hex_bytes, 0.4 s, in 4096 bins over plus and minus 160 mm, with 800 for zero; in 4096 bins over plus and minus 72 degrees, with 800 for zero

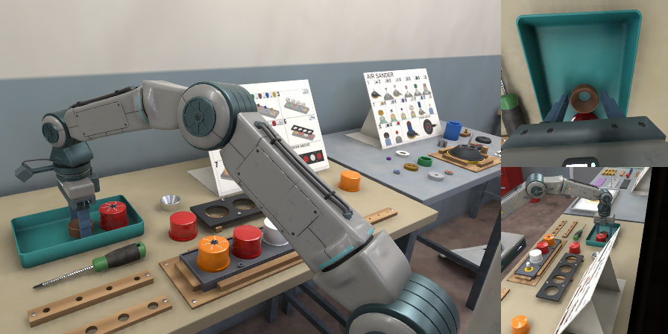R -342 470 720, 0 100 1, -61 -1 79, 62. Base. Camera 1351, 2 40 92, 100 -6 0

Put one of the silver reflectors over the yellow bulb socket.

75580358C8008008006FF800800800
